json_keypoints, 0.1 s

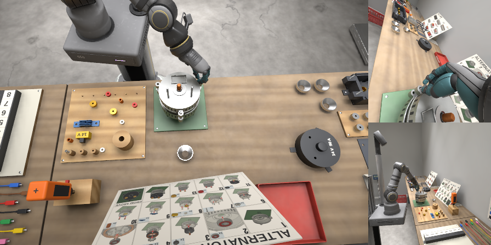R 288 424 144, -3 8 -100, 60 80 5, 2, tips 12 31 105, 20 48 106, 5 43 105. Base. Camera 642 403 674, -35 -2 -94, -10 100 1
{"arm": {"points": [291.7, 414.7, 263.2, 281.7, 415.6, 143.1, 294.7, 433.0, 144.1], "thumb": [12.5, 31.4, 104.7], "index": [19.8, 48.1, 105.6], "middle": [4.8, 43.3, 104.8]}, "base": [0.0, 0.0, 0.000]}

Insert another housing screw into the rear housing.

{"arm": {"points": [291.6, 414.8, 263.3, 282.2, 416.4, 143.3, 294.1, 432.4, 144.2], "thumb": [11.5, 31.4, 104.7], "index": [19.8, 47.1, 105.6], "middle": [5.3, 43.6, 105.0]}}
